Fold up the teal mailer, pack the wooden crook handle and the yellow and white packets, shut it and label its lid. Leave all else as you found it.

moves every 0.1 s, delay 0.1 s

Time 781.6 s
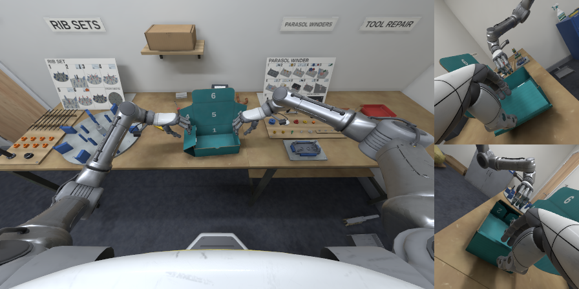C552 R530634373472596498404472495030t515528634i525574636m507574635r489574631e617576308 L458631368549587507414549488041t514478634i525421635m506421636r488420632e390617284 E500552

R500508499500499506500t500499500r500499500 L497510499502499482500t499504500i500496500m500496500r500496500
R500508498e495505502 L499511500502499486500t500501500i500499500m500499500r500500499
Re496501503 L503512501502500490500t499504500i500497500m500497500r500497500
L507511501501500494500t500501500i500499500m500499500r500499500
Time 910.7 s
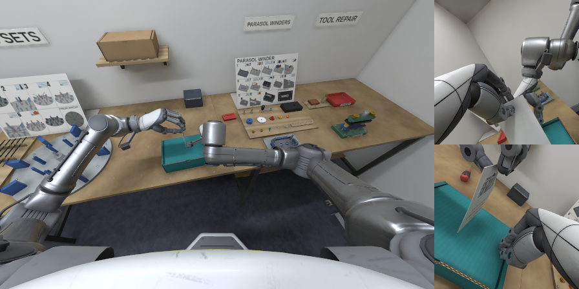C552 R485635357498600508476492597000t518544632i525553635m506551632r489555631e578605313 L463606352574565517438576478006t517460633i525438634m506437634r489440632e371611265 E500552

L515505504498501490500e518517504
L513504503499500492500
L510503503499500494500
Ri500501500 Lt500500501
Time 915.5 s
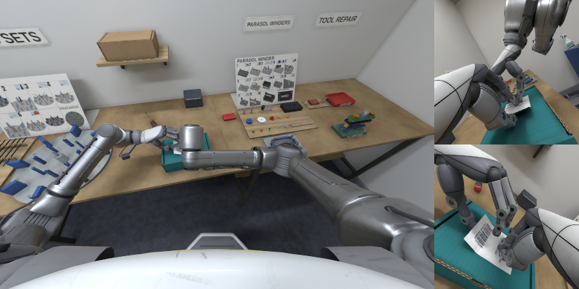C552 R468635353498600508477492597000t517542631i525552635m506552634r489555631e561606315 L453630351566575508429565474032t514477635i525429635m507429635r489428632e372613262 E500552

Rt505527489i498490494m500495497 L499500499t501495499
Rt508540479i496482489m499490495 L496500498t501495499
Rt508538479i494482489 L493499498t501495499
L490497497
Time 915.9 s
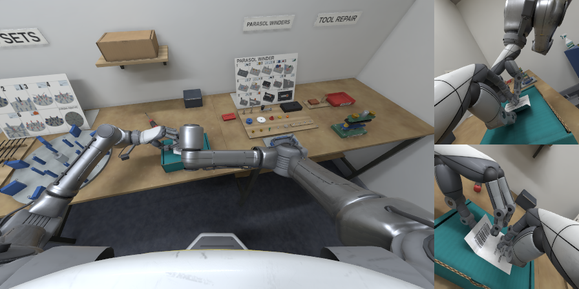C552 R467635352497600507476492597000t519551630i526555635m505547631r489555631e561606315 L452630350566575508429565474027t515472635i525429635m507429635r489428632e371613261 E500552

Rt507532481i494477488m501498498 L487495496t501497500
L487494497
Rt507530482 L492496498t500499500
Rm500499500 Lt500501500
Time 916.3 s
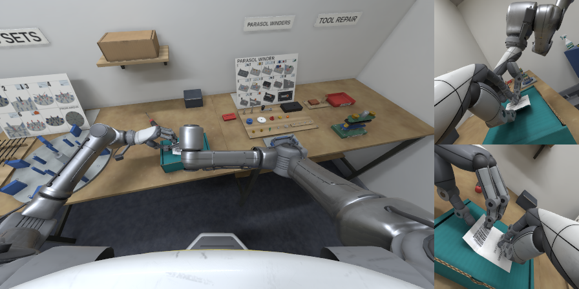C552 R467635353497600508476492597000t520554630i527557636m506544629r489555631e561606315 L447629350566575508429566474023t515469634i525429635m507429635r489428632e370613260 E500552

Rt505524486i494479490m499501501
R501500500500500500500t503516491i496484493m499503502
Rt502508495i497489496m499505503
Rt500499499i497494498m500507504
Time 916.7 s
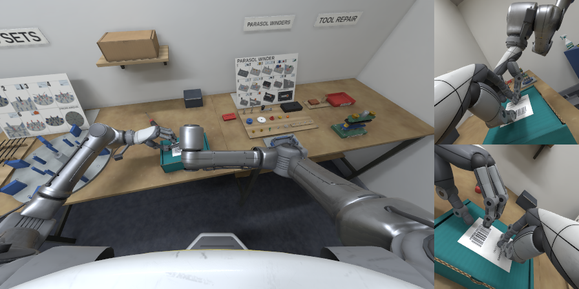C552 R467634352497600508476492597000t520555630i530557636m505545630r489555631e561606315 L447629349566575508429566474024t515470634i525429635m507429635r489428632e370612259 E500552

Rt498491502i496500501m501507504
hold
R502499499t499494501i499499500 L499498498
R502495500 L490494496
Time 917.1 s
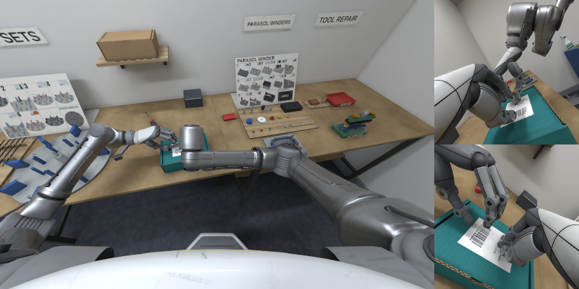C552 R467634352497600508476492597000t519549630i527558637m506550633r489555631e561606314 L447629349566575508429566474024t515470634i525429635m507429635r489428632e370612259 E500552

R500491499 L480491493500500502500t500501500i500499500m500499500r500499500
R495489497 L476495490501500511500
R489489495 L476500488501499519500t500501500i500498500m500499500
R483494494500500499500 L480504488500499521500
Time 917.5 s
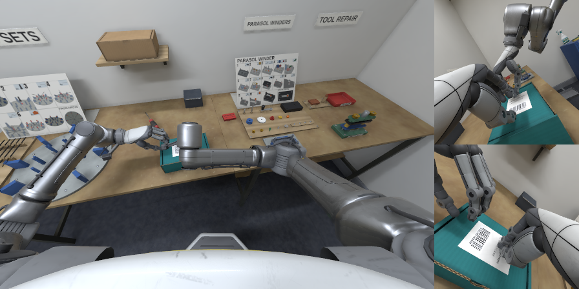C552 R466631352497600508476492597000t518547630i526556636m506551634r489555631e560605315 L438627346558581509422558474026t515471634i525429635m507428635r489427632e365607256 E500552

R480499493 L483507490500499520500
R480501493 L489512493501500515500
R483501493500499500500e483496501 L494516495501500509500
R487501495 L498517497500500505500
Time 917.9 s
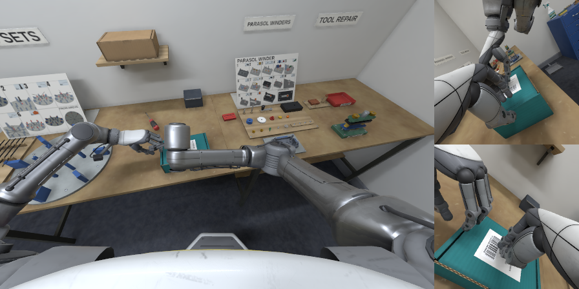C552 R457631349498600507476493597000t518546631i526556636m506552634r489555631e552605315 L431632343535593510411536474027t515471634i525427635m507428635r489427632e358597253 E500552

R490500496499500500500 L500513499
L501507499
R499499498500500500500 L501502499
Rt500500501
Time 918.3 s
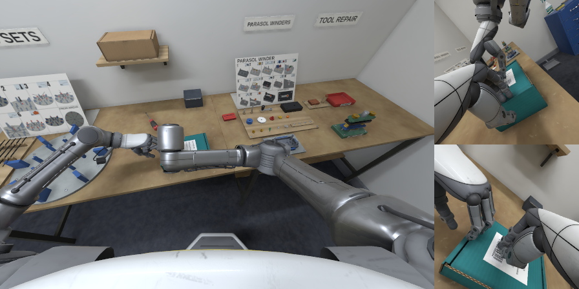C552 R453631348499600506476494597000t518546631i526556636m506552634r489555631e547604316 L430637342533594510410534474027t515471634i525427635m507427635r489427632e358598253 E500552

hold
Li500501501
Ri500499500
R501502499 Li499501500
R500507499i500499500
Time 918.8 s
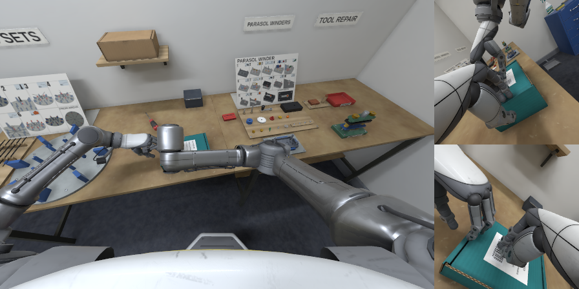C552 R453631348499600506476493597000t518547631i526557636m506553635r489555631e547604316 L430637342533594510410534474027t515471634i525428636m507427635r489427632e358598253 E500552

R499511499 Lm499500502
R499511499
R501508499
Lm500500501
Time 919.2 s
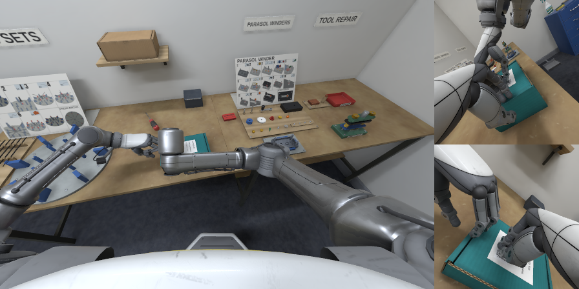C552 R453635348498600507476493597000t518546632i526556636m506553635r489555631e547605315 L430637342533594510410534474027t515471634i524428635m506428636r489427632e358598253 E500552

R502505500 Li501500500
R504503501
R509501502
R517501504 Lm500500501
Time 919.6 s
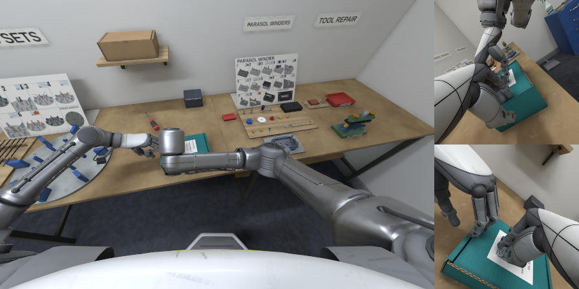C552 R453635348498600507475493597000t518546632i526556636m506553635r489555631e547606315 L430637343533594510410535474027t515471634i525427636m506427635r489427632e358598253 E500552

R524501505
R528501506e525499502
R528501506e525498502
R527501506e524499501
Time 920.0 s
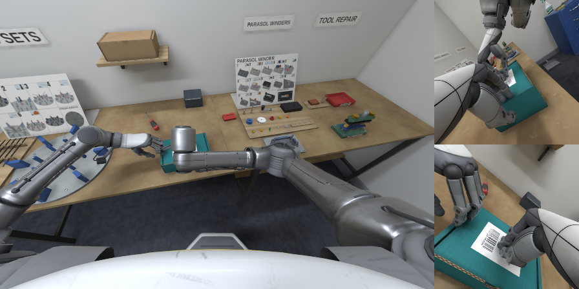C552 R463635351498600507476493597000t518546632i526556636m506553635r489555631e556606315 L430637343533594510410534474027t515471634i525427636m506428635r489427632e358598253 E500552

R524501506
R522501506 Li499500500
R516501504
R509501501
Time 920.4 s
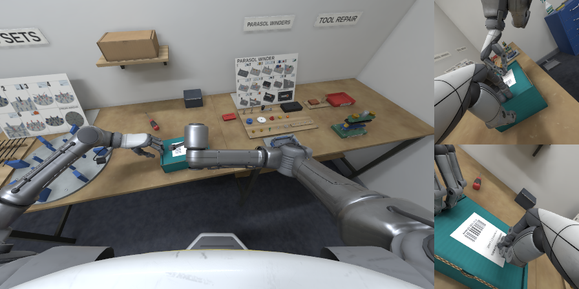C552 R472635353498600507476493597000t518546632i526556636m506553635r489555631e565606315 L430637343533594510410535474027t515471634i525427636m506428635r489427632e358598253 E500552

hold
Rt500501500
Ri499499500
R502495500 L500497499t500501500i501500500m500499500r500499500
R503483500 L500486499
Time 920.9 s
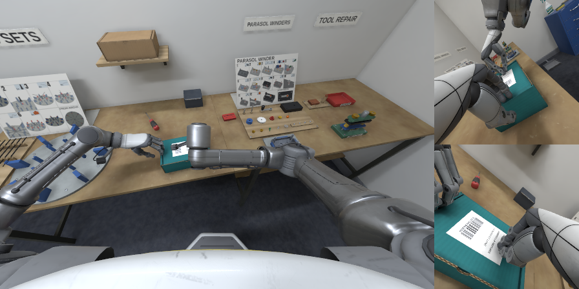C552 R473635353498600507476493597000t518546632i526556636m506553635r489555631e567606315 L430637343533594510410535474027t515471634i524427636m506427636r489427632e358598253 E500552

R506474499t500499500i500499500m500501500 L497476497t500503500i500498500m500497500r500497500
R511472496t499496501i500503501m500504501r500503500 L491470491m500498500
R515476494t499492501i501505500m500507500r500506500e510490506 L486470486i500497500m500498500
R518482494t498489502i500506500m500510501r500509500 L483473484t499504500i500496500m500497500r500496500
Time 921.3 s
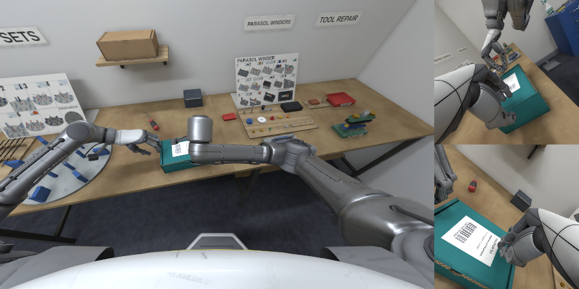C552 R476626352498600506476493597000t518546632i526557637m506554635r489556631e568603316 L428628340532594510410534474031t515473634i525426636m506425636r489425632e355593251 E500552

R519485494t499494501i500508501m500505500r500504500 L481475484t500502500i500498500m500498500r500498500e489478485
R519486494t499495501i500511501m500505500r500505500 L481475484t499505500i500495500m500495500r500495500
R519486493t500498500i500507499r500502500 L483477485t500501500i500499500m500499500r500499500
R520486494t499496500i500510500m500505500r500505500 L486481487t499504500i500496500m500496500r500496500
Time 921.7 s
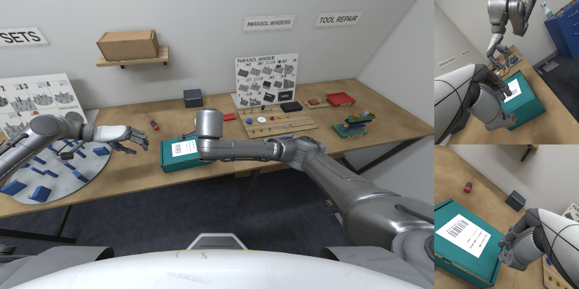C552 R483619350498600507476493597009t516537633i525561638m506563635r489564631e574601317 L419617334532594510410534474038t514476634i525422636m506422636r489421632e350583244 E500552

R520486494t500499500i500505499m500501500r500501500 L490487491t499504500i500496500m500496500r500496500
R520486494t499497501i500504498m500504500r500504500 L496494496
R519486494
R519487494t499495501i500504499m500506500r500506500
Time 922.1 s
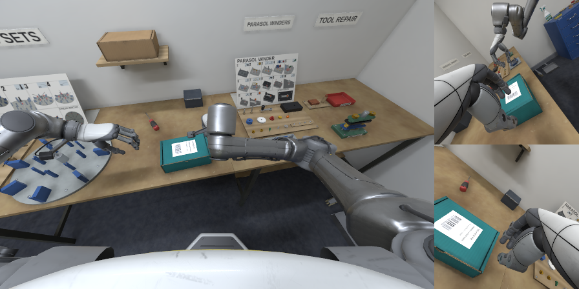C552 R492613348498600507476493597018t516533634i525569637m506567635r489567631e581599316 L415611331533594510410534474047t513481634i525417636m506417636r489416632e348579240 E500552

R514490495t499493500i500507500m500508500r500508500
R507495497t499492500i500509500m500509500r500509500
hold
hold
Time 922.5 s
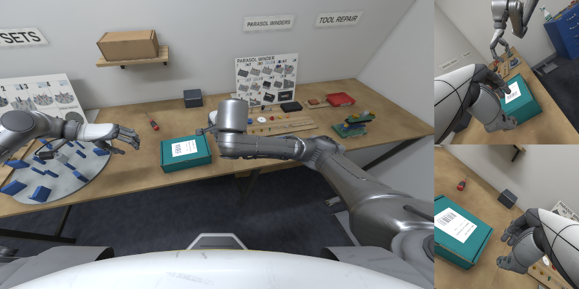C552 R497609346498600507476493597034t515526634i525576635m506576635r489577631e585598316 L415611331533594510410534474048t513481634i525417636m506416636r489416632e348579240 E500552

hold
Rt500499500
hold
L501498498
hold
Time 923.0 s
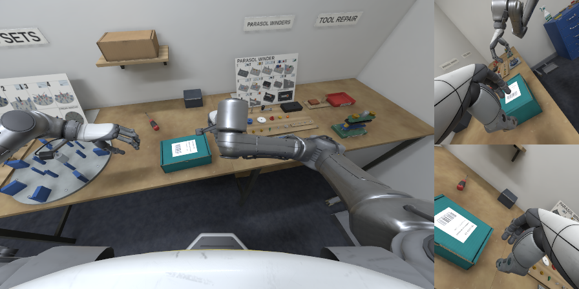C552 R497609346499600506476493597040t514523634i525579635m506579635r489579631e585598316 L415611331533594510410534474048t513481634i525417636m506416636r489416632e348579240 E500552

hold
hold
hold
hold
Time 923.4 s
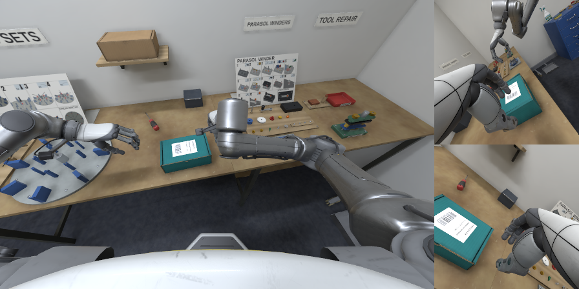C552 R497609346499600506476493597040t514523634i525579635m506579635r489579631e585598316 L415611330533594510410534474048t513481634i525417636m506416636r489416632e348579240 E500552

hold
hold
hold
hold
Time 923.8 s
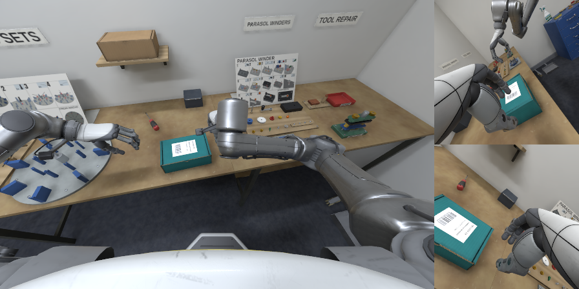C552 R497609346499600506476493597040t514523634i525579635m506579635r489579631e585598316 L415611330533594510410534474048t513481634i525417636m506416636r489416632e348579240 E500552

done
